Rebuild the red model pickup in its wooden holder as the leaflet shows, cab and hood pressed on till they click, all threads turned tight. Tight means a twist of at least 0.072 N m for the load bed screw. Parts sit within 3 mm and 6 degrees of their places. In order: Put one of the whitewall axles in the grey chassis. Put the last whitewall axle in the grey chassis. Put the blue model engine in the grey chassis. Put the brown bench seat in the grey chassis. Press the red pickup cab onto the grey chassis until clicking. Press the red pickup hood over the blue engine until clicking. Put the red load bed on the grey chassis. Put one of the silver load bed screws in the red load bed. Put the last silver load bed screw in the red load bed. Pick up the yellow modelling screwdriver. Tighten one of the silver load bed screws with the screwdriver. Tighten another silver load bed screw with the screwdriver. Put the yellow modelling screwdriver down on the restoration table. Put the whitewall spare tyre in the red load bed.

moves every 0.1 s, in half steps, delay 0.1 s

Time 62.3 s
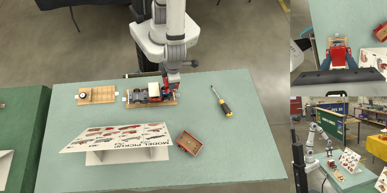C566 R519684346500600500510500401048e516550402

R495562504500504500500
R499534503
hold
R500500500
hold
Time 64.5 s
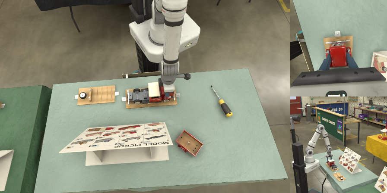C566 R517708347500600500508500400048e516560377

R500510500
R500516500
R500518500
R500520500
hold
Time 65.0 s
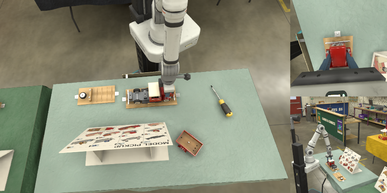C566 R517708347500600500508500400048e516561376

hold
R501512502
R501504502
R501498502
R501492502
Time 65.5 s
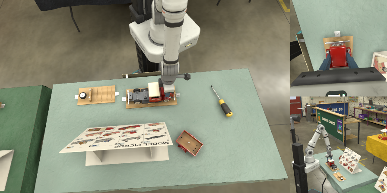C566 R517708347500600500508500400048e516561376

hold
hold
hold
R501498502
R501504502500500500510
hold
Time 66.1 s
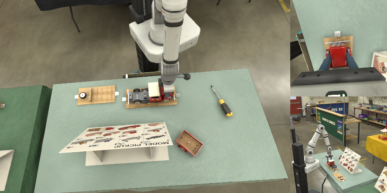C566 R517708347500600500508500400048e516561376

hold
R500502500
R500496500
R500474500500498500500
R506452493500492500500
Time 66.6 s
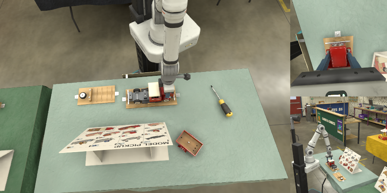C566 R517708347500600500508500400058e516561376

R526452471500466500500
R552468444500436500530
R564488428501418502500
R566500422501412502500
R562504422500410500500
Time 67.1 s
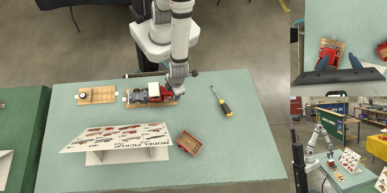C566 R526700337500600500546500411070e520558381

R555504418500410500500
R550502416500412500500
R545502414499412498500
R535504412499410498500
R526504407500410500500
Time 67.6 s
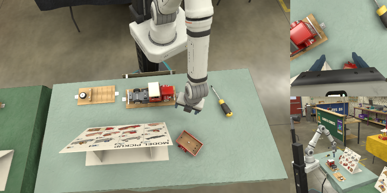C566 R540700318499600501594501465088e528567369

R516504403498412501500
R505504399498412501500
R498504398498412501500
R498508402500416500500
R500522428500436500500
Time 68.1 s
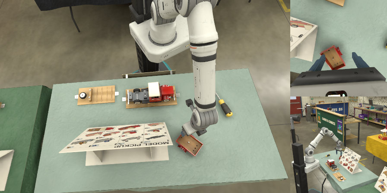C566 R544702289499600500585500552088e530579356

R500534456498462501500
R499526483497484499500
hold
hold
R500498500500500500500
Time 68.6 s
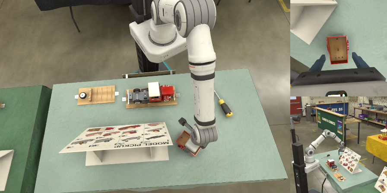C566 R544707279500600500564500577088e530588348

hold
hold
R495520502500500500496
R491542504500498500500
R493554503
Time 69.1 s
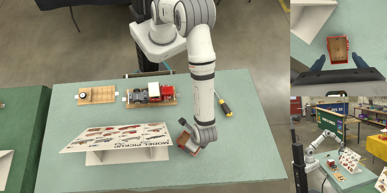C566 R544707279500600500564500577088e530588348

R498550501498500501496
R501530502498500501500
R501510502500500500497
hold
R498500501500500500496
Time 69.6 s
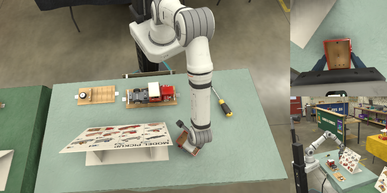C566 R543718279500600500564500577077e530593344

hold
R500500500500500500496
hold
hold
hold
R500474500
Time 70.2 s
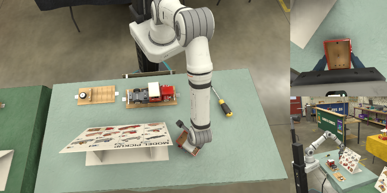C566 R543719279500600500564500577072e530594344

R499444503
R498414505
R498398510500498500500
R497390512500496500500
R496390520500496500500
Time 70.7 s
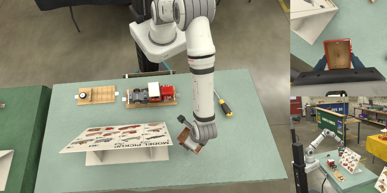C566 R543703280500600500563500578072e529584351

R492394532500494500500
R490398546500490500500
R485404570500486500500
R479416595503482501500
R473446615503476501500
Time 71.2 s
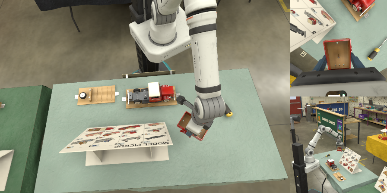C566 R540676290500600499557501582072e525567369

R467474627500472500500
R454492628500472500500
R437498623503470501500
R416500606503468501500
R399500589501468502500
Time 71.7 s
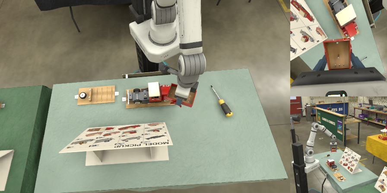C566 R530668322500600499535501594072e519552396

R384500569501470502500
R372502553501470502500
R367512535501472502500
R370526528501474502500
R389546521501478502500
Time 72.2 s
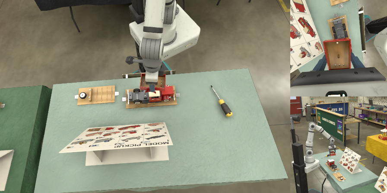C566 R496670340501600499506501600072e511549409

R413564517501482502500
R437576511501488502500
R457582506499492503500
R473588503499494503500
R486588502
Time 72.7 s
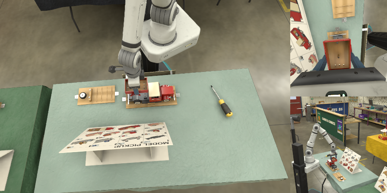C566 R479688344501600499493501600072e501553396

R493576499
R496560500
R498532501
R501510502
hold
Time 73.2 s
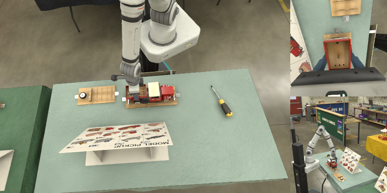C566 R477703344500600499492501600072e493560382

hold
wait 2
R499500498
hold
hold
R498498501
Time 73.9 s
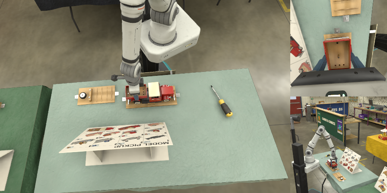C566 R477703344500600500492500600072e493560381

hold
hold
R506500499
R512502501
R509504500
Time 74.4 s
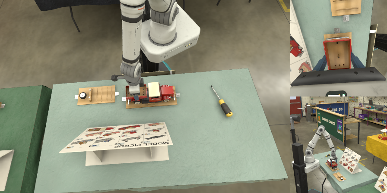C566 R477703344500600499492501600072e493560381

R504504500
R500512500
R500520500
R500524500
R500520500
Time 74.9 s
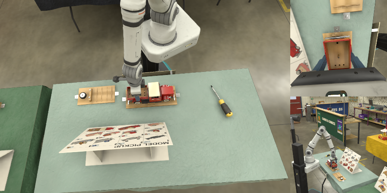C566 R478707344500600500492500600072e493562379

R500512500500500500496
hold
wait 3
R498504501500500500510
R498504501500500500509
hold
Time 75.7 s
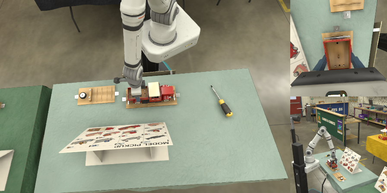C566 R479709344500600500492500600072e492564376

R498502501
hold
hold
R500488500
R500464500
R477450502
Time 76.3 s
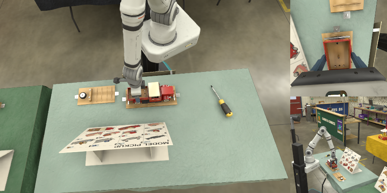C566 R478708344500600500492500600081e492563377

R437452502
R396470498
R374492497
R364506500
R362508500
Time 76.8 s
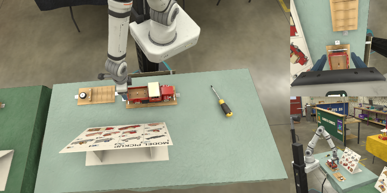C566 R460699344501600500493500600081e486561385

R360508501501500502460
R362508500501500502460
R364512500501500502460
R366514499501500502460
R393524500499500503460
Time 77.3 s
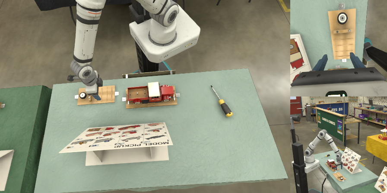C566 R424702344501600500493500600069e466570384

R436538500499500503462
R475538498
hold
R499504498
R500500500
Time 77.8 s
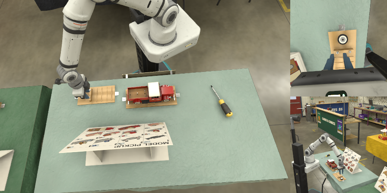C566 R408709344500600500493500600024e456579382

hold
hold
hold
R503514497500500500496
R501528493
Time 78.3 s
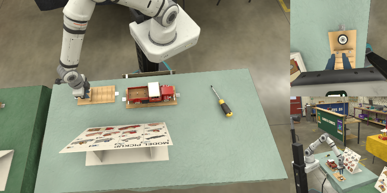C566 R408709344500600500493500600022e456579382

R501534493
R498530496500500500496
R500518500
hold
R500500500
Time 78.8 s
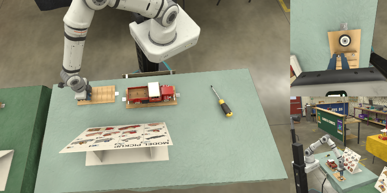C566 R408716343500600500493500600014e453584379

R500500500500500500496
hold
R500500500500500500497
hold
hold
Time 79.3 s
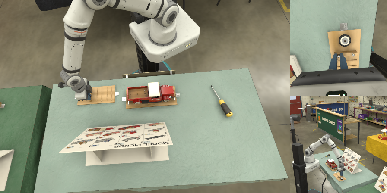C566 R408716343500600500493500600008e453584379

hold
R500474500
R503446501
R513418505
R530408513
R559418524
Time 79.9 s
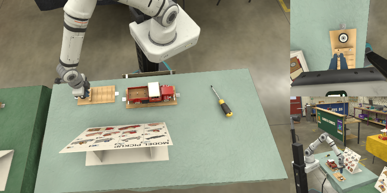C566 R410704343500600500493500600008e458578382

R589438537
R613466542
R625486540
R633500533
R634502521
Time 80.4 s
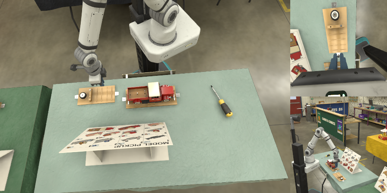C566 R437692353499600500493500600008e476561392

R635502503
R636500485
R634500471
R630504462
R616518461
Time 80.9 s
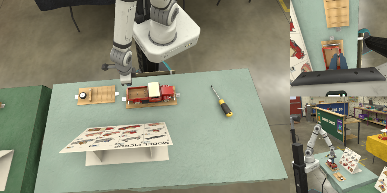C566 R472692351499600500493500600008e494555394

R596532466
R558546478
R524550489
R505534496
R499512498499500498500
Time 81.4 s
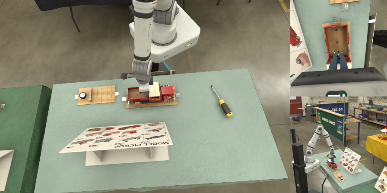C566 R488701345499600500493499600008e500558383

hold
hold
R499508498
R500514500498500501500
R500518500
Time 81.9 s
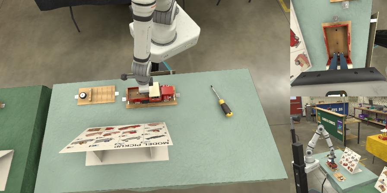C566 R488704345500600500493500600008e500559381

R500518500
R500518500
R500516500
hold
hold
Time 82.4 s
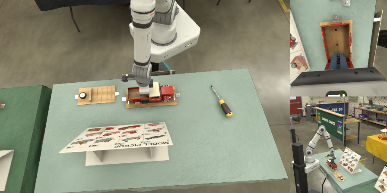C566 R488708345499600499493501600008e498562377

R500500500
hold
R500500500500500500506
hold
hold
hold
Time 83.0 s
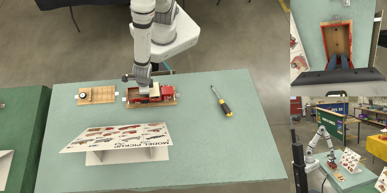C566 R488708345499600499493501600014e498562377

R500496500
R500476500
R498450501500502500500
R486426504500516500500
R469420505500534500500
R448442506499556498500
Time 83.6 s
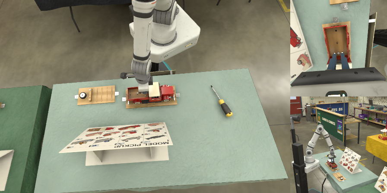C566 R488701345499600499494501600014e500557386

R433474508499574498508
R425494509500584500500
R425498509502586499500
R425500509502586499500
R423500508500584500500
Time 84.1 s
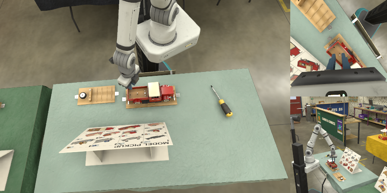C566 R472691347500600499552501585019e495555393

R423500510500584500500
R426500511500586500500
R425500509500586500500
R425500509500584500500
R425500509500584500500
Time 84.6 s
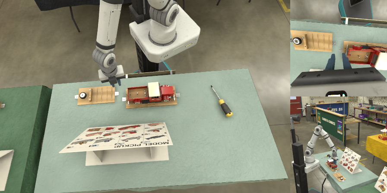C566 R453691349500600500597500523022e486557393

R425498509500584500500
R425498509500586500500
R423500510501586502500
R423502510500584500500
R424506507500584500500
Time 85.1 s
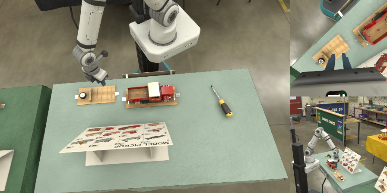C566 R431691352500600500581500441022e476561393

R427518509500584500500
R430534510500582500500
R440554507500568500500
R454568505501550502500
R475568502501530502500
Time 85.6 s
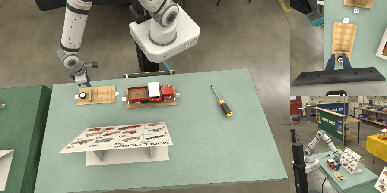C566 R412698354501600500521500402022e462569391

R489554500
R498530501498504501500
R500510500
hold
hold
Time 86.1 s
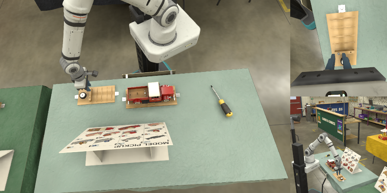C566 R409710355500600500507500400022e455576387

R498514501500500500496
R498526501
R497532499500500500496
R499528498
R500518500
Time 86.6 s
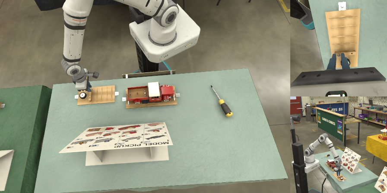C566 R408714355500600500507500400016e453579386

hold
hold
R500498500500500500496
hold
R500500500500500500497
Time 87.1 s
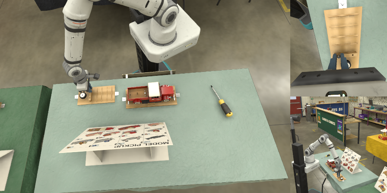C566 R408716355500600500507500400012e452581385

hold
R500500500500500500497
hold
hold
hold
R500472500
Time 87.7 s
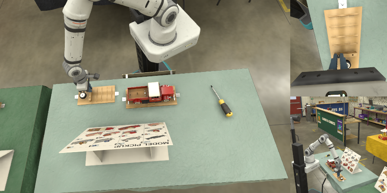C566 R408716355500600500507500400008e452581385

R504440500
R519412498
R539404494
R574418484
R611442479
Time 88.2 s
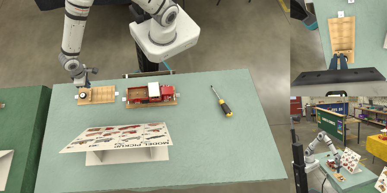C566 R412700354500600500507500400008e462570390

R634472475
R642492474
R645502472
R644504473
R632514476
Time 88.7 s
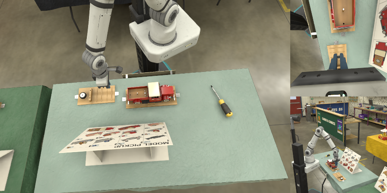C566 R442692348499600500507500400008e483559391

R613528478
R570546484
R530554493
R506538499
hold
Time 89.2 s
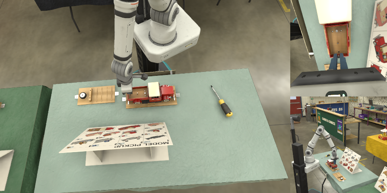C566 R469701343499600500507500400008e490560383

hold
R500500500
R499502498
R499504498500498500500
R497508499
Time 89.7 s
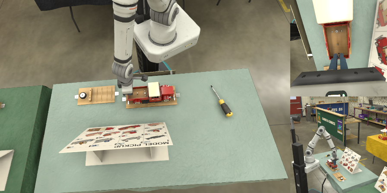C566 R469702343500600500507500400008e490561382

R497510499
R498510501
R500514500
R500518500
R500520500
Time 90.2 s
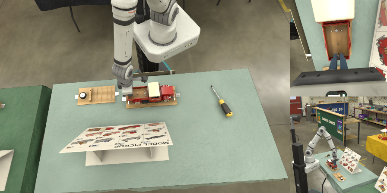C566 R469705343500600500508500400008e488563380

R500518500
hold
R500502500
hold
hold
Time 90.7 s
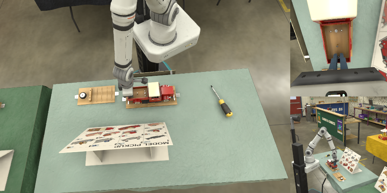C566 R469709343500600500508500400008e487565377

R500500500503500501506
hold
R500500500500500500500
hold
R500486500
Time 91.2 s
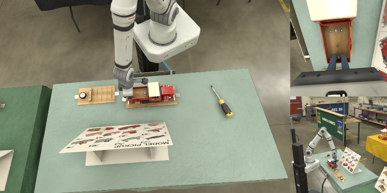C566 R469709343499600501508501400014e487565377

R500460500
R511434500500496500500
R530416498500488500500
R566428490500474500500
R606462481500456500500
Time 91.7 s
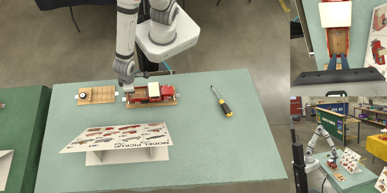C566 R473694342499600500514500401014e493558386

R632490476502446499534
R640500475502444499500
R641500477499444498500
R641500478499442498500
R641502477501442497500
